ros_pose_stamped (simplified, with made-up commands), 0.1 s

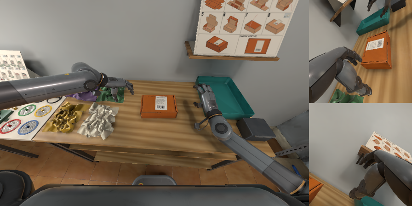R 531 -233 982, 83 14 -54, 54 2 84, 78, tips 16 -1 123, 28 94 124, 6 94 125, -17 94 121. L 535 172 976, 6 -7 -100, -58 81 -9, 78, tips 17 1 124, 28 -93 125, 6 -94 124, -17 -94 121. Base. Head 0 50. Camera 128 -1 1397, 64 0 -77, 0 -100 0
right_pose: {position: {x: 0.5306, y: -0.2331, z: 0.9820}, orientation: {x: 0.590, y: 0.648, z: 0.378, w: 0.299}}
right_gripper: {position: 0.0781}
right_thumb: {thumb_x: 0.0164, thumb_y: -0.0007, thumb_z: 0.1232}
right_index: {index_x: 0.0279, index_y: 0.0939, index_z: 0.1245}
right_middle: {middle_x: 0.0056, middle_y: 0.0938, middle_z: 0.1246}
right_ring: {ring_x: -0.0168, ring_y: 0.0942, ring_z: 0.1212}
left_pose: {position: {x: 0.5348, y: 0.1716, z: 0.9759}, orientation: {x: -0.305, y: 0.951, z: -0.041, w: 0.016}}
left_gripper: {position: 0.0782}
left_thumb: {thumb_x: 0.0169, thumb_y: 0.0010, thumb_z: 0.1238}
left_index: {index_x: 0.0278, index_y: -0.0934, index_z: 0.1247}
left_middle: {middle_x: 0.0056, middle_y: -0.0940, middle_z: 0.1244}
left_ring: {ring_x: -0.0168, ring_y: -0.0936, ring_z: 0.1210}
base: {forward: 0.0000, left: 0.0000, turn_left: 0.000}
head: {pan: 0.001, tilt: 0.874}

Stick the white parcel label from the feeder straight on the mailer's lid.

right_pose: {position: {x: 0.5298, y: -0.2327, z: 0.9826}, orientation: {x: 0.590, y: 0.648, z: 0.378, w: 0.299}}
right_gripper: {position: 0.0782}
right_thumb: {thumb_x: 0.0165, thumb_y: -0.0006, thumb_z: 0.1233}
right_index: {index_x: 0.0277, index_y: 0.0942, index_z: 0.1244}
right_middle: {middle_x: 0.0056, middle_y: 0.0941, middle_z: 0.1246}
right_ring: {ring_x: -0.0165, ring_y: 0.0945, ring_z: 0.1212}
left_pose: {position: {x: 0.5341, y: 0.1720, z: 0.9762}, orientation: {x: -0.304, y: 0.952, z: -0.041, w: 0.016}}
left_gripper: {position: 0.0780}
left_thumb: {thumb_x: 0.0170, thumb_y: 0.0009, thumb_z: 0.1238}
left_index: {index_x: 0.0277, index_y: -0.0936, index_z: 0.1247}
left_middle: {middle_x: 0.0056, middle_y: -0.0942, middle_z: 0.1244}
left_ring: {ring_x: -0.0167, ring_y: -0.0938, ring_z: 0.1209}
base: {forward: 0.0000, left: 0.0000, turn_left: 0.001}
